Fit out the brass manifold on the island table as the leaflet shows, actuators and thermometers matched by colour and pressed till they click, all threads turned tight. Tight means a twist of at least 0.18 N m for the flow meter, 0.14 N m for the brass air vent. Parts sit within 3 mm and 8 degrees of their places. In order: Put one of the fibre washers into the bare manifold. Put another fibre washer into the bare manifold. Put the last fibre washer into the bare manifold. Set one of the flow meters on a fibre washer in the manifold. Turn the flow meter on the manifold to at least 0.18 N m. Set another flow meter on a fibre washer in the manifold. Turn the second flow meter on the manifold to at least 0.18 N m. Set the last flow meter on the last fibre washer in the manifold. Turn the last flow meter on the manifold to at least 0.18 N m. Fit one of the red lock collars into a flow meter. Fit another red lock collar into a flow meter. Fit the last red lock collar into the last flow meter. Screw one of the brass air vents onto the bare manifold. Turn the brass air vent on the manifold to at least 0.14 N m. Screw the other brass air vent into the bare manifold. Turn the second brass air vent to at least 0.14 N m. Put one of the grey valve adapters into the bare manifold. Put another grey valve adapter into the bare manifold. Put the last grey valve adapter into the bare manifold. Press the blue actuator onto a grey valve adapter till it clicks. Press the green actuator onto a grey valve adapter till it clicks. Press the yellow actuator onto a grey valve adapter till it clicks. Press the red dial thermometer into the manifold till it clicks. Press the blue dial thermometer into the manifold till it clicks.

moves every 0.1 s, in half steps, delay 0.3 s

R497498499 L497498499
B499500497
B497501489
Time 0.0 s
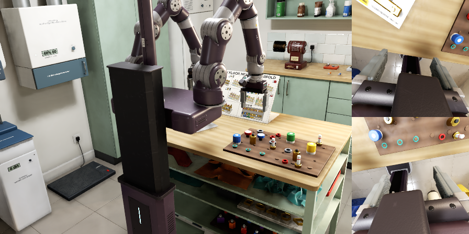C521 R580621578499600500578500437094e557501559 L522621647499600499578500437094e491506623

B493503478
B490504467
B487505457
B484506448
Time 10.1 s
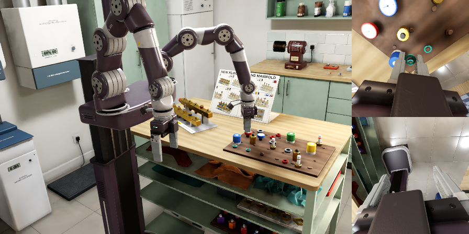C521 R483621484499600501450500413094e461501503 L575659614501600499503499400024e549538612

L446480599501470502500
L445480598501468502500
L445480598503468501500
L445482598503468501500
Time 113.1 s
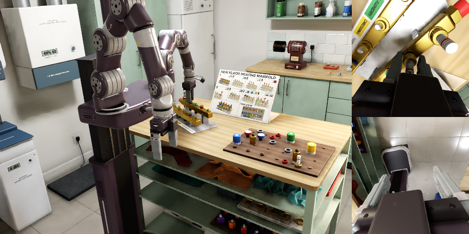C521 R482621486499600500451500413094e461501505 L514660730499600500526500597034e500551685

L499498498500390500500
L501498497500392500500
L499498498502408499500
L499498498502450499500
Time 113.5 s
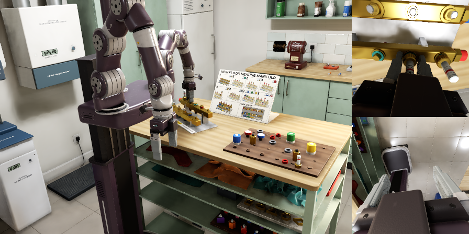C521 R482621486499600500451500413094e461501505 L514660730500600500446500584034e500551685

hold
hold
L499498498500500500466
hold
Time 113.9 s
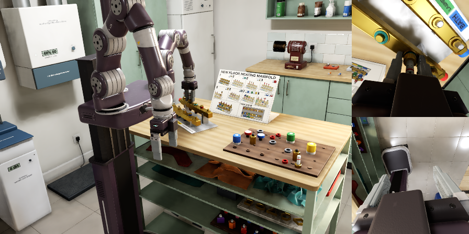C521 R482621486499600500451500413094e461501505 L514660730500600500416500554034e499551685

hold
hold
L499498498500518500500
L499498498500560500500
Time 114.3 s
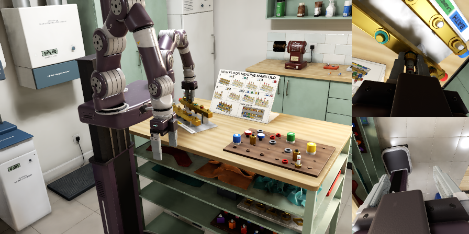C521 R482621486499600500451500413094e461501505 L514660730500600500416500554026e499551685

L499498498500594500500
L499498498500608500500
L499498498501610502500
L499498498501610502500
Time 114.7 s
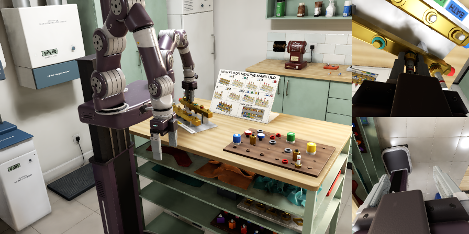C521 R482621486499600500451500413094e461501505 L514660730500600500452500588026e499551685

L499498498501608502500
L499498498501608502500
L499498498501610502500
L499498498501610502500
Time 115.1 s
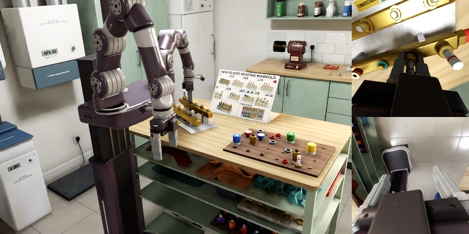C521 R482621486499600500451500413094e461501505 L514660730500600500522500598026e499551685

L499498498499610503500
L499498498499608503500
L499498498498608501500
L499498498500610500500
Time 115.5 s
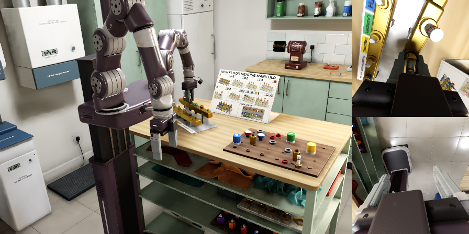C521 R482621486499600500451500413094e461501505 L514660730500600500586500550026e499551685

L499498498501610502500
L499498498501610502500
L499498498501610502500
L499498498501610502500
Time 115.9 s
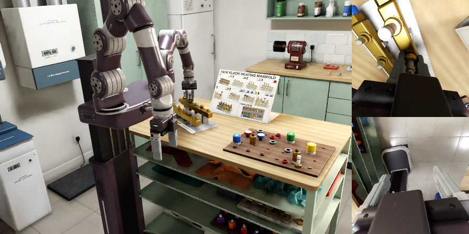C521 R482621486499600500451500413094e461501505 L514660730500600500596500471026e499551685

L499498498501608502500
L499498498501608502500
L499498498501610502500
L499498498501610502500
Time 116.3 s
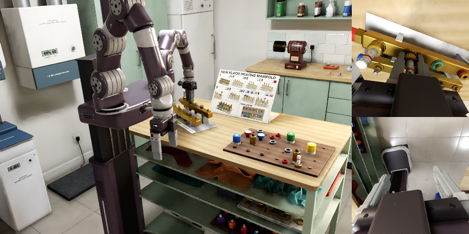C521 R482621486499600500451500413094e461501505 L514660730501600499544499410026e499551685

L499498498503610501500
L499498498503608501500
L499498498503608501500
L499498498501610502500
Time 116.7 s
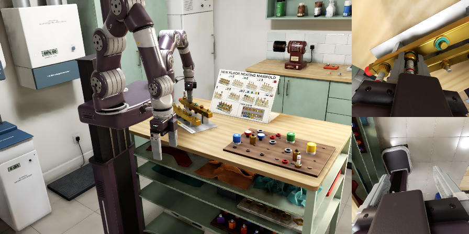C521 R482621486499600500451500413094e461501505 L514660730500600499454499411026e499551685

L499498498500610500500
L499498498500610500500
L499498498500592500500
L499498498500550500500
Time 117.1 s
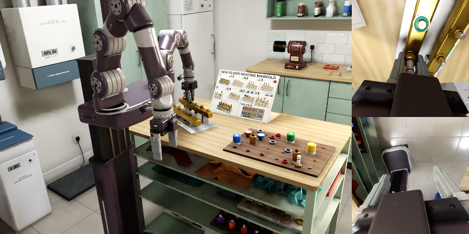C521 R482621486499600500451500413094e461501505 L514660730500600500407500463026e500551685

hold
hold
L499498498501500502510
L499498498501500502508
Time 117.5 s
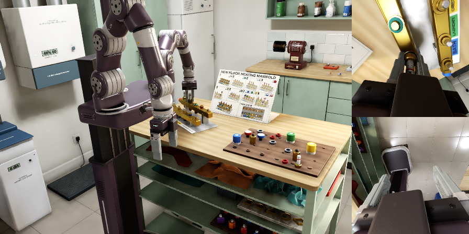C521 R482621486499600500451500413094e461501505 L514660730500600500400500505026e499551685

L499498498500496500500
L499498498500462500500
L499498498500420500500
L499498498501398497500
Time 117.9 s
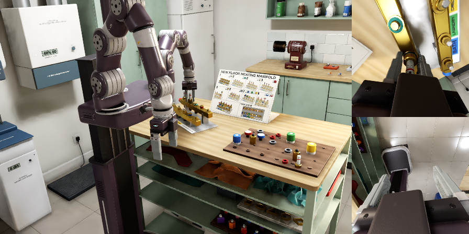C521 R482621486499600500451500413094e461501505 L514660730500600500400500504034e500551685

L499498498501392497500
L499498498500390500500
L499498498500390500500
L499498498500392500500
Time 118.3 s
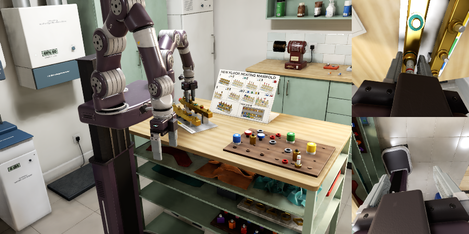C521 R482621486499600500451500413094e461501505 L514660730500600500420500439034e499551685

L499498498499392498500
L499498498499390498500
L499496498500390500500
L499496498500390500500
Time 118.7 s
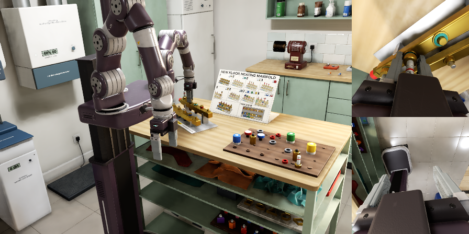C521 R482621486499600500451500413094e461501505 L514660730500600500490500400034e499551685

L499498498502390499500
L499498498502392499500
L501498497499392498500
L501498497499392498500
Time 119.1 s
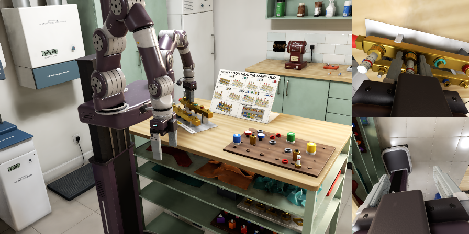C521 R482621486499600500451500413094e461501505 L514660730500600500567500426034e500551685

L499498498499390498500
L499498498502390499500
L499498498502392499500
L499498498499392498500
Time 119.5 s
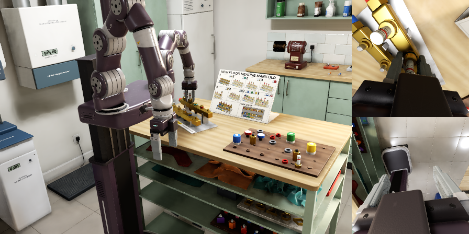C521 R482621486499600500451500413094e461501505 L514660730500600500600500498034e500551685

L499498498499390498500
L499498498502390499500
L499498498502392499500
L499498498500392500500
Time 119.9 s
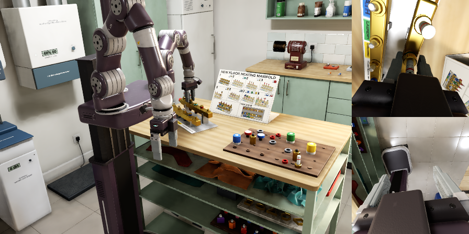C521 R482621486499600500451500413094e461501505 L514660730500600500562500579034e499551685

L499498498499392498500
L499498498502390499500
L499498498502390499500
L499498498500392500500
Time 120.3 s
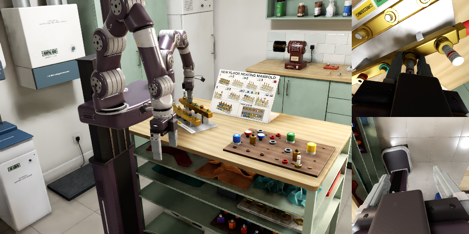C521 R482621486499600500451500413094e461501505 L514660730500600500495500600034e500551685

L499498498499394498500
L499498498502428499500
L499496498502472499500
L499496498500494500500
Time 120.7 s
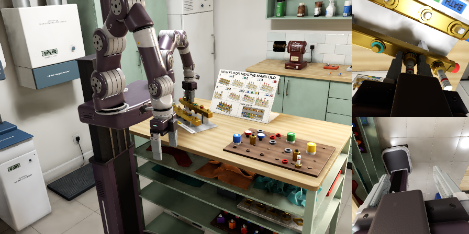C521 R482621486499600500451500413094e461501505 L514660730500600500424500565034e499552685

L499498498500500500466
hold
hold
hold
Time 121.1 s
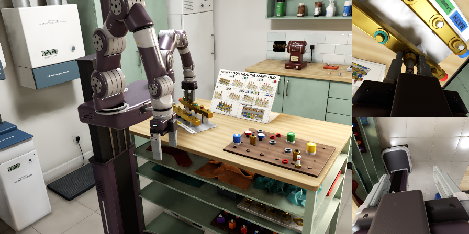C521 R482621486499600500451500413094e461501505 L514660730500600500416500554027e499551685

L499498498500504500500
L499498498500536500500
L499498498501580502500
L499498498501604502500
L499498498501608502500
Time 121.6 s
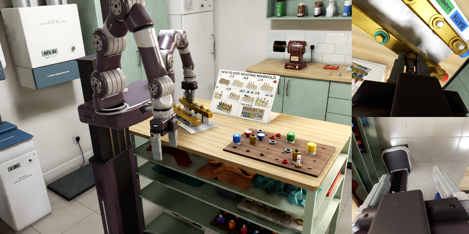C521 R482621486499600500451500413094e461501505 L514660730500600500422500563026e499551685

L499498498501608502500
L499498498501608502500
L499498498501610502500
L499498498500610500500
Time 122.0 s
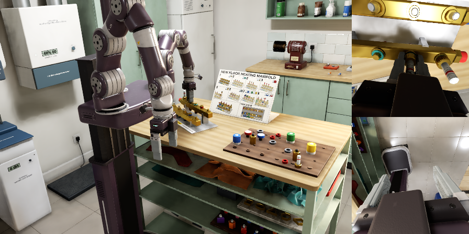C521 R482621486499600500451500413094e461501505 L514660730500600500481500598026e499551685

L499498498500610500500
L499498498501608502500
L499498498501608502500
L499498498499610503500
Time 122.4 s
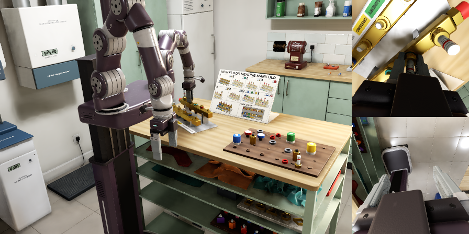C521 R482621486499600500451500413094e461501505 L514660730500600500567500574026e499551685

L499498498499610503500
L499498498499608503500
L499498498501608502500
L499498498501610502500
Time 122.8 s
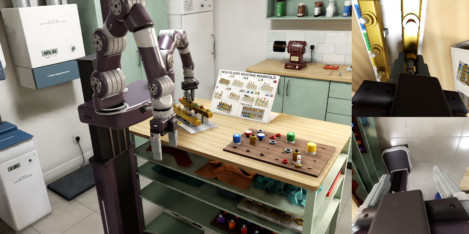C521 R482621486499600500451500413094e461501505 L514660730500600500599500512026e499551685

L499498498501610502500
L499498498501608502500
L499498498501608502500
L499498498501610502500
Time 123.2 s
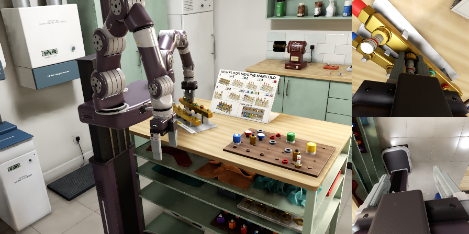C521 R482621486499600500451500413094e461501505 L514660730501600500569500428026e499551685

L499498498501610502500
L499498498501610502500
L499498498501608502500
L499498498501608502500
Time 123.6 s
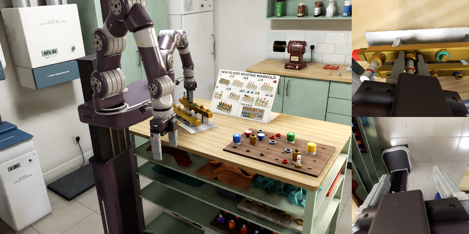C521 R482621486499600500451500413094e461501505 L514660730501600499505499400026e499551685

L499498498501610502500
L499498498501610502500
L499498498501608502500
L499498498501606502500
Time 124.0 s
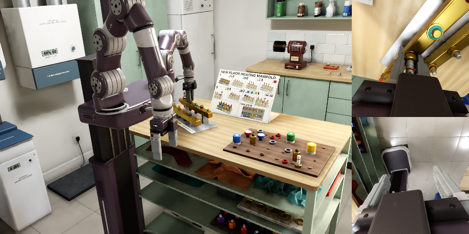C521 R482621486499600500451500413094e461501505 L514660730500600499430500428026e499552685

L499498498501572502500
L499498498500528500500
L499498498500506500500
hold
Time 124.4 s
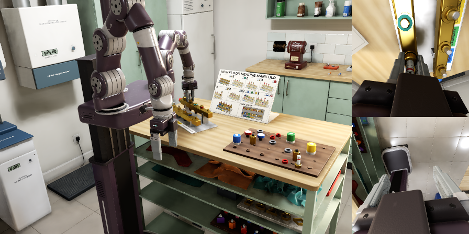C521 R482621486499600500451500413094e461501505 L514660730500600500400500501026e499551685

L499498498500500500510
L499498498500500500508
hold
hold
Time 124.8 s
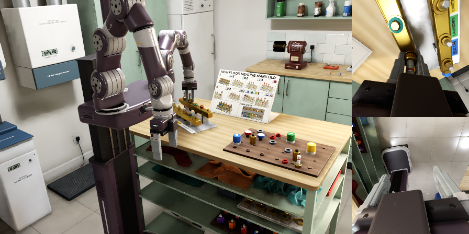C521 R482621486499600500451500413094e461501505 L514660730500600500400500504026e499552685

L499498498500496500500
L499498498500466500500
L499498498502426499500
L499498498502404499500
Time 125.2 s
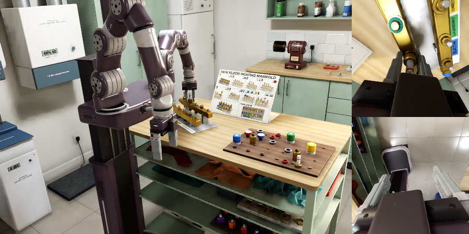C521 R482621486499600500451500413094e461501505 L514660730500600500400500500034e499552685

L499498498500398500500
L499498498500398500500
L499498498500398500500
L499498498499400498500
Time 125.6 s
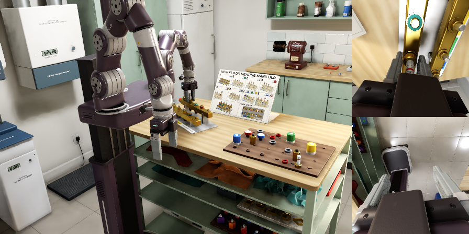C521 R482621486499600500451500413094e461501505 L514660730500600500424500435034e499551685

L499498498499400498500
L499498498500400500500
L499498498500398500500
L501498497502398499500
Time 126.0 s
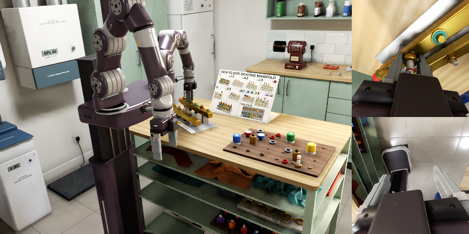C521 R482621486499600500451500413094e461501505 L514660730500600500480500402034e499552685

L499498498502400499500
L499496498499400498500
L499498498499398498500
L499498498500398500500
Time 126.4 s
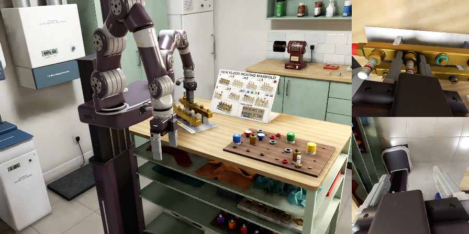C521 R482621486499600500451500413094e461501505 L514660730500600501553501415034e500551685

L499498498500400500500
L499498498501400497500
L499498498501398497500
L499496498500398500500
